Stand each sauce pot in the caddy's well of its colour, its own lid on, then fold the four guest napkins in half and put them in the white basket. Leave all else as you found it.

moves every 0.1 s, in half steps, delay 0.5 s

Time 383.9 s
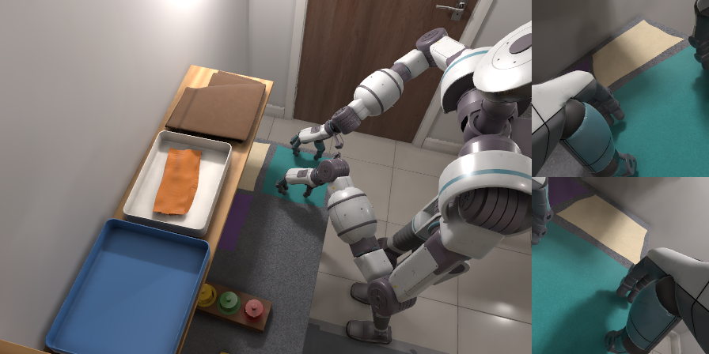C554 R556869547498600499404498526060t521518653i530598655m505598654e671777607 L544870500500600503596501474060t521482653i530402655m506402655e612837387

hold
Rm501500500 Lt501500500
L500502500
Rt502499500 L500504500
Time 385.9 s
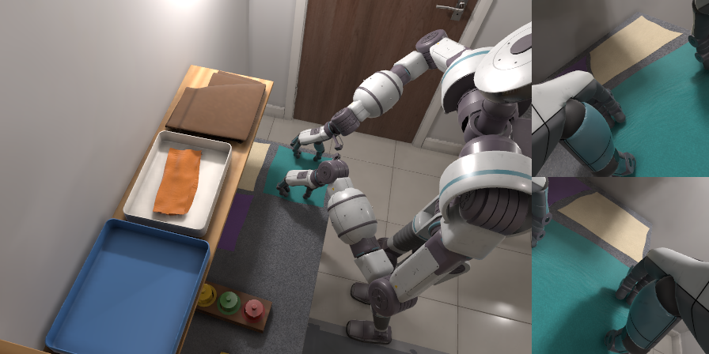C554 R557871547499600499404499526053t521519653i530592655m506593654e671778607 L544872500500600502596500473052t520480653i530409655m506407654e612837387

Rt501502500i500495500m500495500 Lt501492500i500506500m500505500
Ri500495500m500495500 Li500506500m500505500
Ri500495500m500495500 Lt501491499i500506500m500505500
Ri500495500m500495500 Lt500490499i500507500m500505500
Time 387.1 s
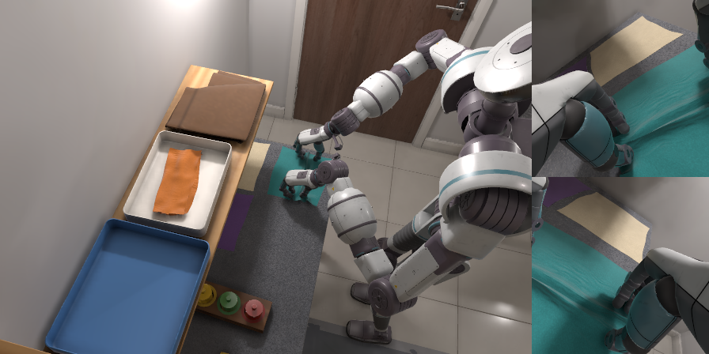C554 R556871547498600499404499526034t521519653i530573655m506575655e670778606 L544872500500600502596500474020t521469654i530431656m506425655e612837387

Ri500494499m500495500 Lt500494499m500506500
Rm500494500 Lm500506499
Rt501512499i500495498m500498499 Lt501486497i499507498m500502499
Rt502525496i499490496m501496497 Lt502474493i499514495m500504497
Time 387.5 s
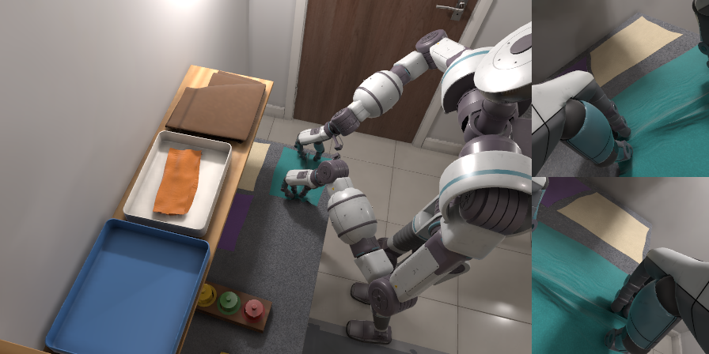C554 R556871547498600499404499526028t521519653i530567655m506569655e671778606 L544872500500600502596500474010t521464654i530437655m506431655e612837387

Rt503536493i499484493m501493496 Lt504464487i499520491m500506495
Rt503533491i499484492m501492496 Lt504469488i499517492m501507496
Rt502525492m500492497 Lt505471488m501507496
Rt502525492m500494498
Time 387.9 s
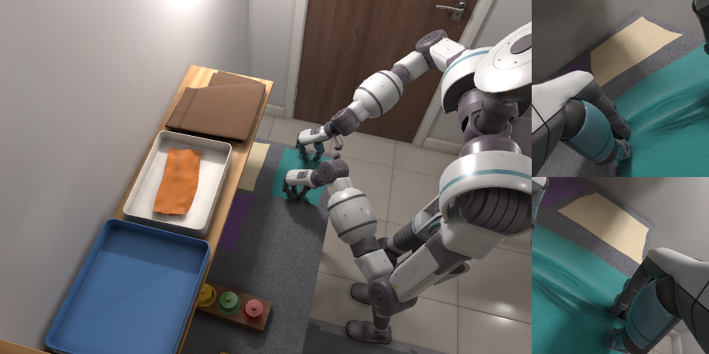C554 R556871547498600499404498526021t521520653i530560654m506562655e671778606 L544872500500600502596500474005t521463655i530437655m506438655e612837387

Ri499486493m500496499 Lt505471488m500508496
Rt502525492
Rt502526491
hold
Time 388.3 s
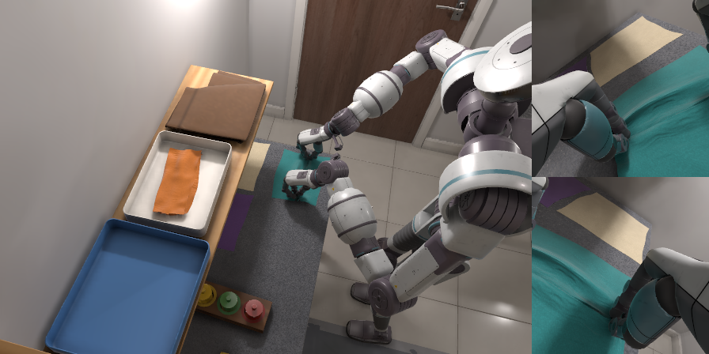C554 R556871547498600499404498526000t522538652i529554652m507556651e671778606 L544872500500600502596501474000t520453653i528441653m506439653e612837387

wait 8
R500504502 L500502498e496498496
R500500502 L500500498e494498495
R498494500 L498494500
R500488500 L498486500
R500482500 L500478500500500502500
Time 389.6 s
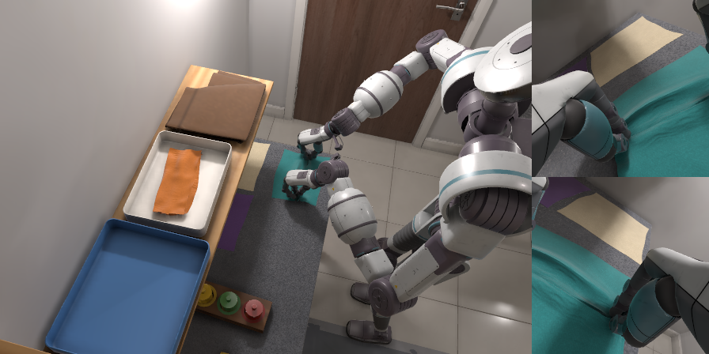C554 R556871547498600499404498526000t522540652i530556653m506553651e671778606 L544872500500600502596501474000t520453653i529442653m506439653e612837387

R502478500 L502476500
R502476500e497482510 L502478500
R500478500 L500476500
R500482500 L500480500
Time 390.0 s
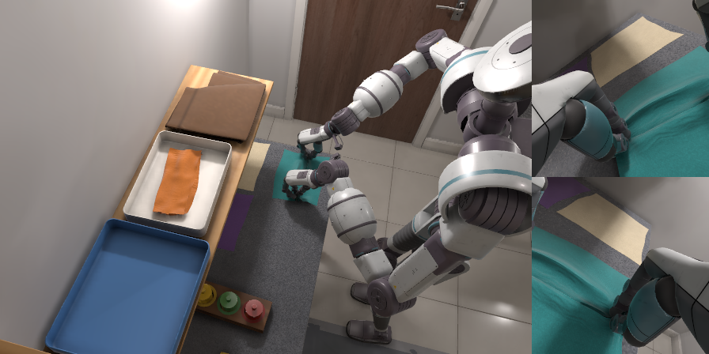C554 R556870547498600499404498526000t522542651i530557653m506553650e671777607 L544871500500600502596501474000t520453653i529442653m506439653e612837387

R500482500 L500482500
R500488500 L500488500
R500494500 L502494500
L500498500
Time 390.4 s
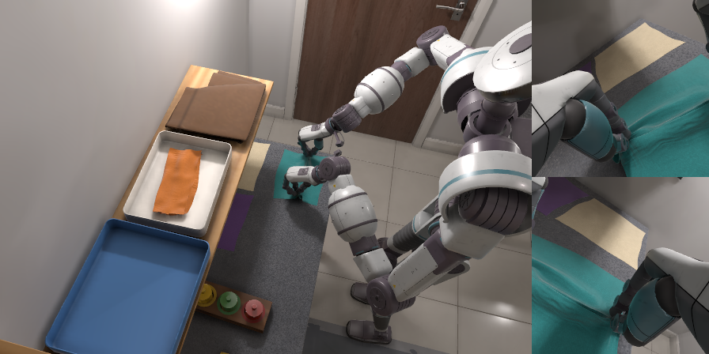C554 R556865547497600499404498526000t521542651i530557653m506553650e671775608 L544866500499600502596502474000t520453653i529442653m506439653e611837387

hold
hold
hold
hold
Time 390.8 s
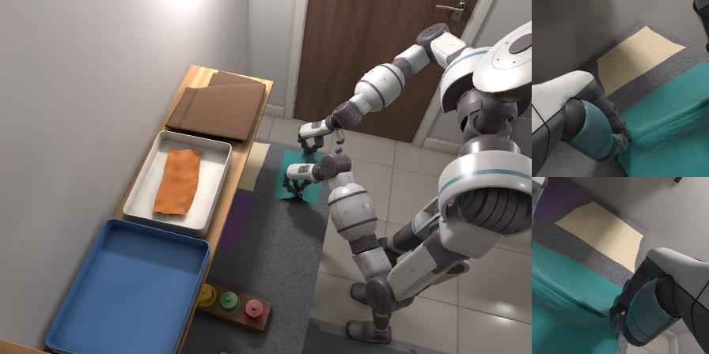C554 R556862547498600499404498526000t521542651i530557653m506553650e671773609 L544862500499600502596502474000t520453653i529442653m506439653e610837388

hold
L502502500
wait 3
R502492500 L502494500502500500500
R502484500500500502500 L500484500
R500468498 L500466498502500502500e488496501
R500454498500500502500 L498452498e484494502
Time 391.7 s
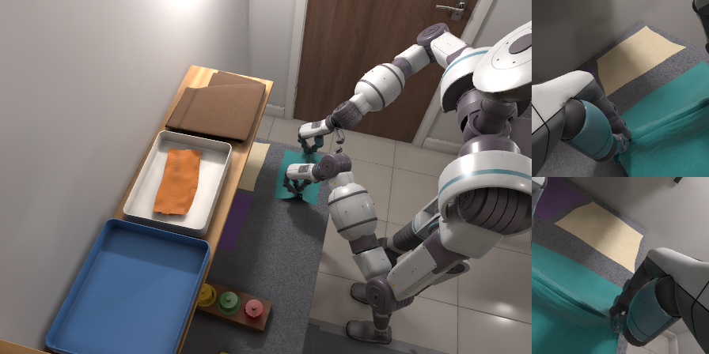C554 R556862547498600499404498526000t521542651i530557653m506553650e671772609 L544862500499600502596502474000t520453653i529442653m506439653e610837388

R498440498502500504500 L496440498502500504500e483494508
R498436496500500504500 L494434497502500504500e483494510
R495436489500498504500 L491432491502498504500e479494506
R488432485501498506500 L486432484502498504500
R481438474499500506500 L483440474502500504500
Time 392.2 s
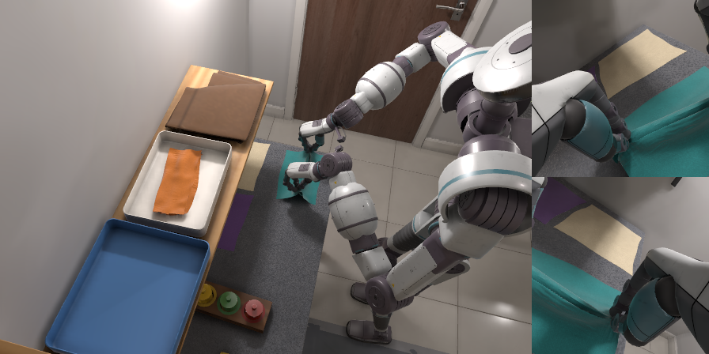C554 R556858547497600499404497526000t521543651i530557653m506553650e671771610 L544859500498600503596503474000t520453653i529442653m506439653e609837388

R475442469499500506500i499489493m501501499 L479442468502500504500
R474444463502498504500 L476444463502498504500
R474448459502498504500t505519493i499489493 L474448459502498504500
R472452457502500504500t504512496i499493496m500501500e457530487 L475454455502500504500e475488469
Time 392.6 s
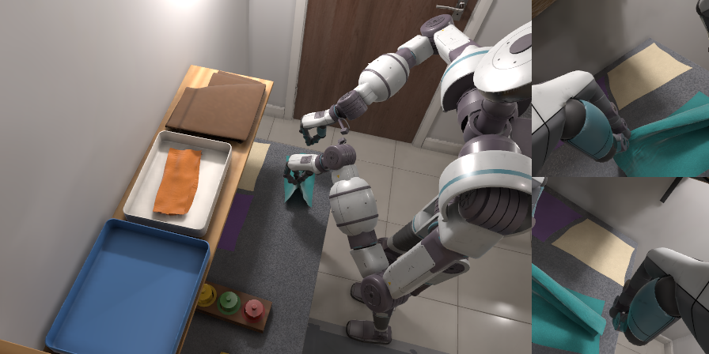C554 R556845546493600499404494526000t519546650i530555652m506554651e672764612 L543844499495600504596506474000t520453653i529442653m506439653e606835389

R473456453502500504500t503504499i500497498m499502501 L473456453502500504500e476486465
R472460447t502496501i501501500m499505502 L472460447500500504500e480486464
R472462445502500502500t501489502i500505502m499506503 L474462445e482488462
R474466443502498504500t501493503i500507503m499506503 L474466443500498502500e484488460
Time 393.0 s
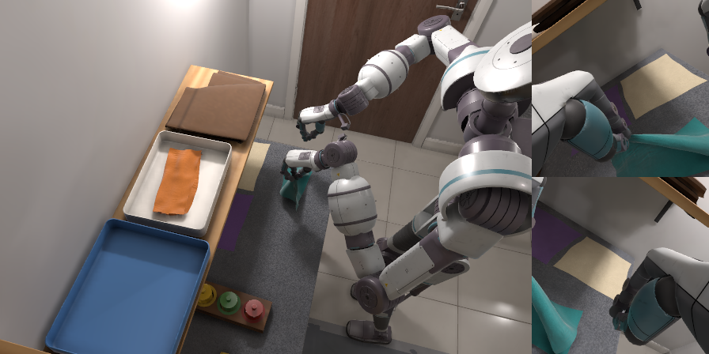C554 R551832540489599499404490525000t519547650i530557652m507556651e668766612 L538832493491599506596510475000t520453653i529442653m506439653e601834387

R472466443t501498502 L474466445e486486458
R472466443500500502500 L472468445502500504500e489484457
R472466443502500502500t500504500i500500499 L472468443
R474470443502500504500t500504500i500499499 L474470443500500502500
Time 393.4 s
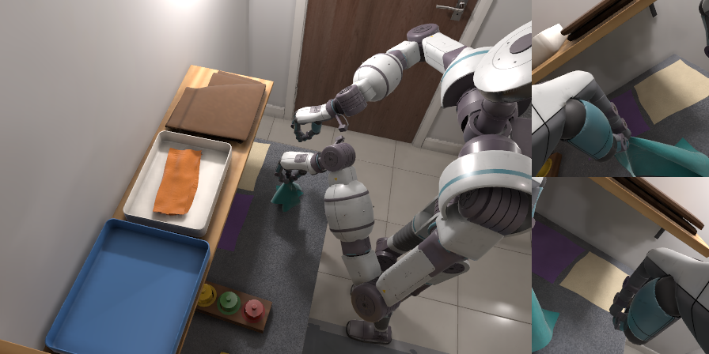C554 R545822530486599500404487525000t520547650i531559652m506559652e658774608 L532822483488599507596513475000t520453653i529442653m506439653e597831380

R472464445 L472462443500498504500
R472464445502500504500t500503500m501500500 L474464445
R472464445t501503501i499499500e428518458 L474466445502498502500
R472464445502498502500t501503501e430512458 L474464445502500504500
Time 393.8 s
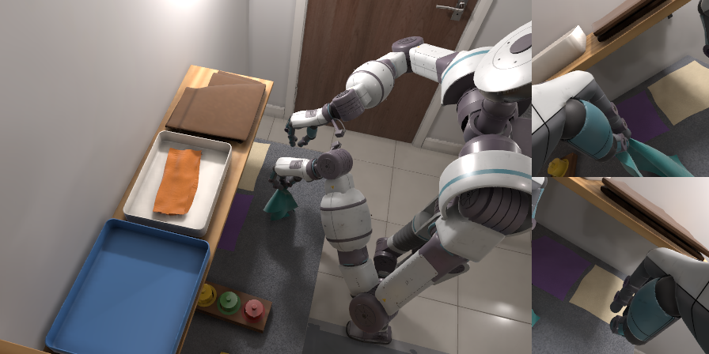C554 R539814518484599500404484524004t521541653i530566655m505565655e644783601 L527814471486599507596516476000t520453653i529442653m506439653e594828371

R472464445502498504500t500504500e432512456 L474464445
R474468443t500502500e433512452 L474468443500498502500
R472466445500498504500t501511496i500492497m500496498e433510452 L472466445502498504500
R475466455t503522491i499485494m500492496e444504460 L477468453
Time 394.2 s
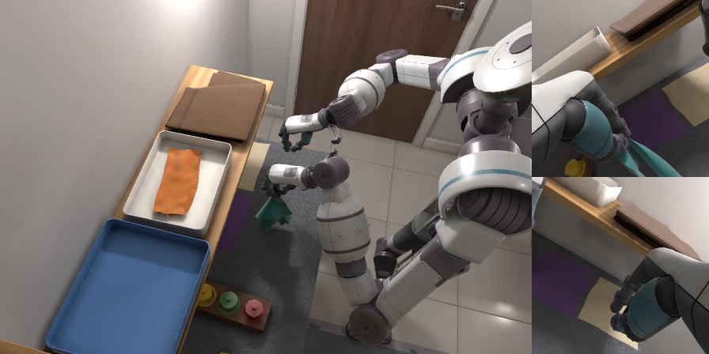C554 R533807506481598501405482524000t521545653i530565654m505565655e630790592 L521807459484598507596518476000t520453653i529442653m506439653e592825363

R488486477t503523491i499485493e470502479 L489484475
Rt502514495i500490496m500497499e493498493
Rt502505498i501495498m500501500
Rt501498500i501499500m500502501
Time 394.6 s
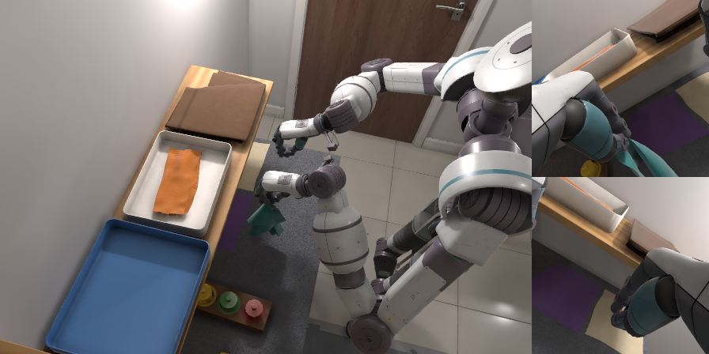C554 R527800494479598502405480523000t521548653i530565655m506565655e615793582 L515800447482598508595520477000t520453653i529442653m506439653e590820354

R500500500m500502501
Ri500499500
hold
Rt501503499
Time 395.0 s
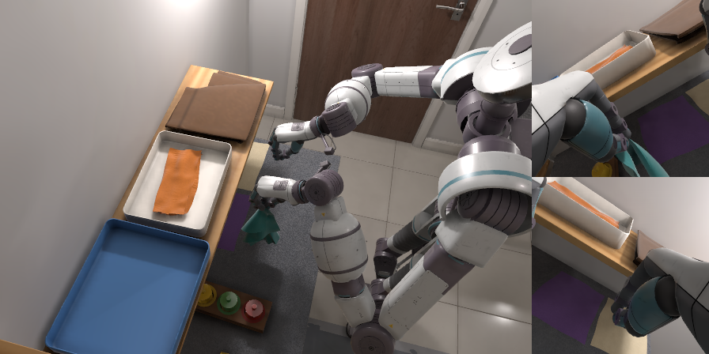C554 R524796488478598502405478522000t520552652i529564654m506561653e608794577 L512795440480598509595521477000t520453653i529442653m506439653e589818349

Rt502514495i499491496m501496498
Rt503524490i499484492m501493496
Rt503521492i499486494
Rt502512495i499492496m500497498
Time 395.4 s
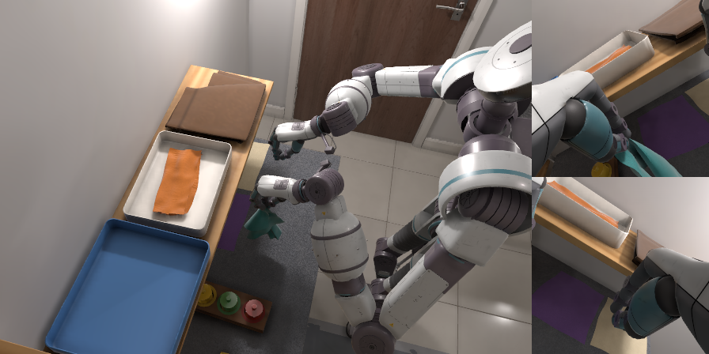C554 R524795488478598501405478522000t520549652i530564655m506563654e608794577 L512795441480598509595521477000t520453653i529442653m506439653e589818349

Rt501504498i499497499m499500500
Rt500497500i500501500m499502501
Rt500497500m500502501
Ri500501500
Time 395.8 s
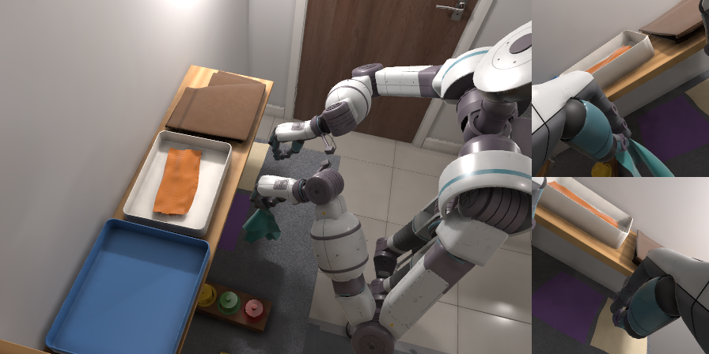C554 R524795488478598501405478522000t520552651i531562654m506561653e608794577 L512795441480598509595522477000t520453653i529442653m506439653e589818349

hold
Rt502511496i499493497m500496498
Rt503522492i499485494m501493497
Rt504526490i498483493m501492496
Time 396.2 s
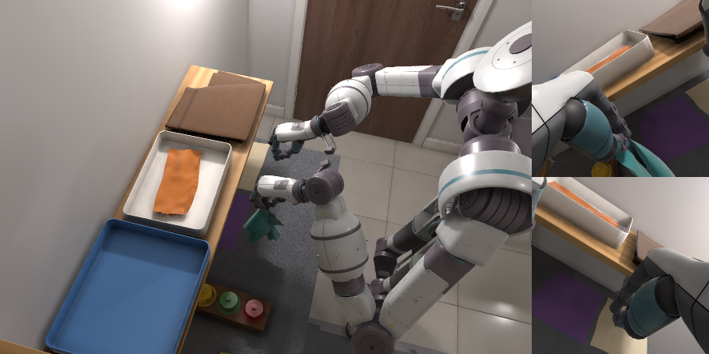C554 R524795488478598501405478522000t520551651i531564654m505562653e608794577 L512795441480598509595522477000t520453653i529442653m506439653e589818349

Rt503519492i498487494m501494497
Rt502511496i497493497m500497499
Rt501503499i497498499m499499500
Rt500496501i498502501m499501501
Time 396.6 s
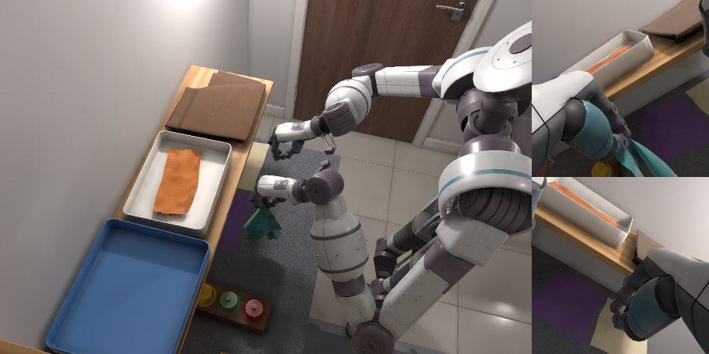C554 R524795488478598501405478522000t520550651i531564654m506563653e608794577 L512795441480598509595521477000t520453653i529442653m506439653e589818349

Rt500495501i499502501m500502501
Rm500501500
hold
Rt501506498i500495498m500498499
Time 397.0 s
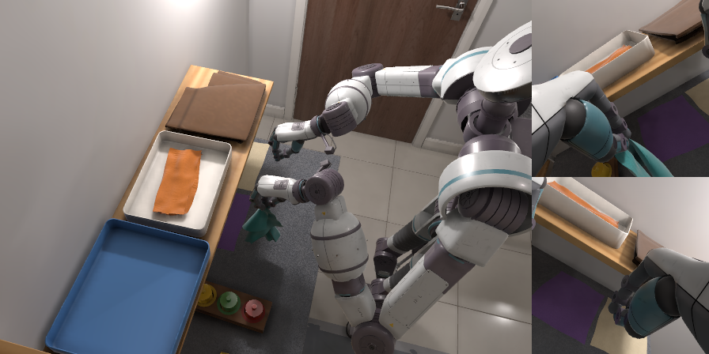C554 R524795488478598501405478522000t520554650i533562654m506562653e608794577 L512795441480598509595522477000t520453653i529442653m506439653e589818349

Rt502518493i499487494m501494497
Rt504526489i499482492m501492496
Rt503521491i498486493
Rt502512495i496494497m500496498
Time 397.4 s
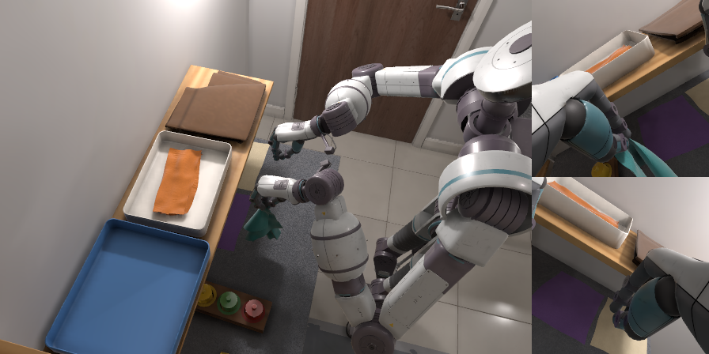C554 R524795488478598501405478522000t520549651i531565655m506563654e608794577 L512795441480598509595521477000t520453653i529442653m506439653e589818349

Rt500501499i495502500m500499499
Rt500494502i498504502m500501501
Rt500491503i499504502m500502501
Ri500504502
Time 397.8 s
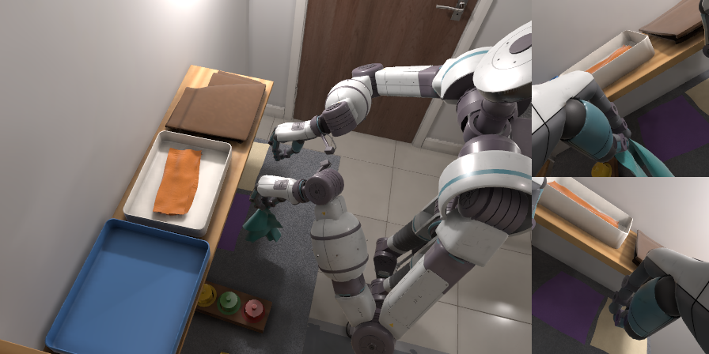C554 R524795488478598501405478522000t520552650i532562654m506562653e608794577 L512795441480598509595521477000t520453653i529442653m506439653e589818349

Rt500493502
Ri500500499
Rt502510496i499492496m500496498
Rt503521492i498485493m500493496
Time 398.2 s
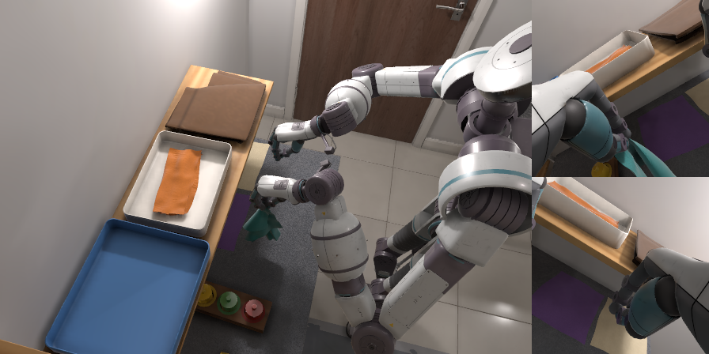C554 R524795488478598501405478522000t519556649i532562653m505563654e608794577 L512795441480598509595521477000t520453653i529442653m506439653e589818349

Rt504525489i498484492m501491495
Rt503517493i498489495m501495497
Rt502508497i498496499m501497499
Rt501499500i497502501m500499500
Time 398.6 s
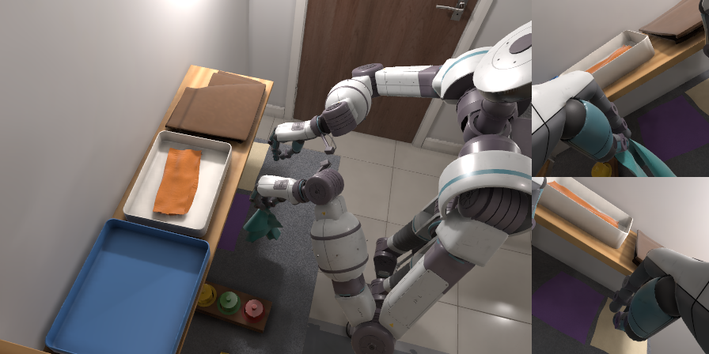C554 R524795488478598501405478522000t519548651i532565655m505565655e608794577 L512795441480598509595522477000t520453653i529442653m506439653e589818349

Rt500493502i499504502m500501501
Rt500493502i501504502m500501501
R502504500498500500500t500485503i501512503m499511502 L500498500
R504508500494502499500t500469503i502530503m499530503 L500498500500498500500
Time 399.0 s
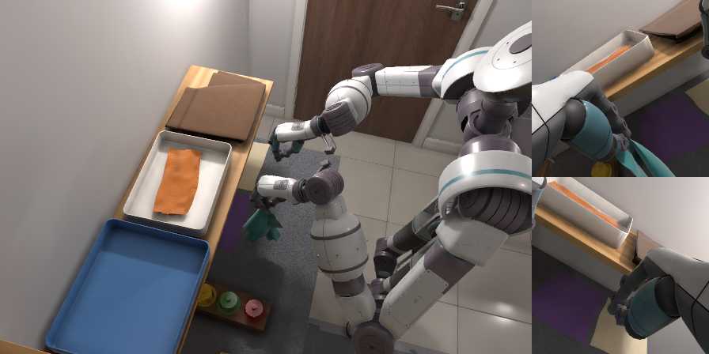C554 R524795488478598501405478522000t519556649i534559652m505563653e608794577 L512795441480598509595521477000t520453653i529442653m506439653e589818349

R510516501488504501500t500458501i500541501m500542501 L502498498500494502500
R514526500482504502500t501466500i500535499m501529499 L502498498500492502500
R518534498476506501500i497521497m501516498 L504496500500492502500
R523538496472508503500t501493500i497508498m501509498 L504496498500490502500
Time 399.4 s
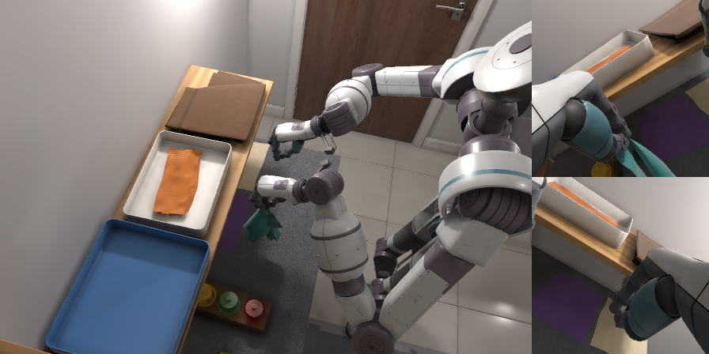C554 R524795488478598501405478522000t519550650i532564655m505564655e608794577 L512795441480598509595521477000t520453653i529442653m506439653e589818349

R523540496471508505500t501498500m500506499 L504498498500488502500
R523540496471508505500t501500500 L502498498500488502500
R521538494471510505500e571522510 L502496498500488500500
R521538492471510505500 L502498498500488500500
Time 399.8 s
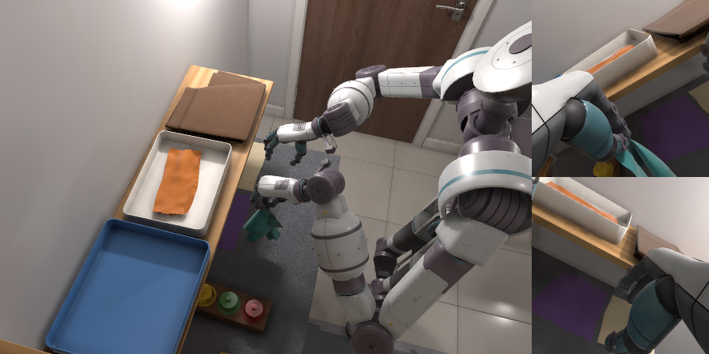C554 R525799488478597494406480526072t519511653i533604657m505603657e613797578 L512795440479597508596522480000t520453653i529442653m506439653e590818350

R521538490471508505500t501501501i499499500 L502498498500486502500
R523538490471508507500 L504500498500486502500
R523536490473510507500t501501500 L504496498500488502500
R523534490473512507500 L502496500500488500500
